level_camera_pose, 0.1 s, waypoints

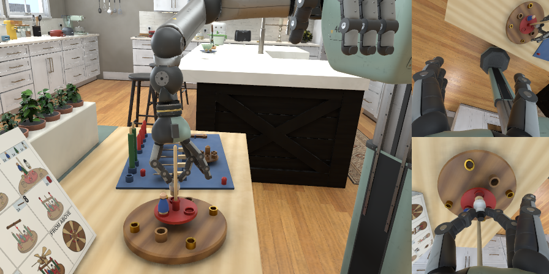R -63 362 722, 10 98 -20, 95 -4 31, 12, tips 0 -16 144, 23 84 143, 0 14 146, -23 78 145. L 154 15 436, 0 100 0, -27 0 96, 126, tips 0 76 145, 23 -74 147, 0 -74 147, -23 -74 147. Base. Camera 493, 1 34 94, 100 -3 0
R484590430510598480595496531012t500500500i500500500m500500500r500500500 L538504359500600500473500596126t500500500i500500500m500500500r500500500 B500500500

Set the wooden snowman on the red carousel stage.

R484591431510598480595496531001t500521489i500505497m500465480
